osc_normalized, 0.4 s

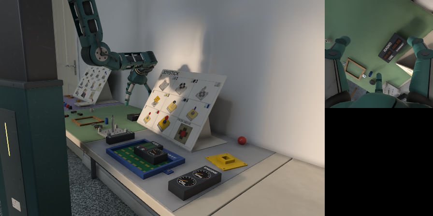R 458 30 912, 12 26 -96, -35 -89 -28, 145, tips 0 -81 153, 70 40 152, -70 40 153. Base. Camera -470 -682 1122, 84 49 -22, 51 -86 3

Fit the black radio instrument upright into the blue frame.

[0.031, -0.023, -0.030, 0.039, 0.011, -0.019, -0.97, 0.000, 0.000, 0.000, 0.000, 0.000, 0.000, 0.000, 0.000, 0.000, 0.000, 0.000, 0.000]
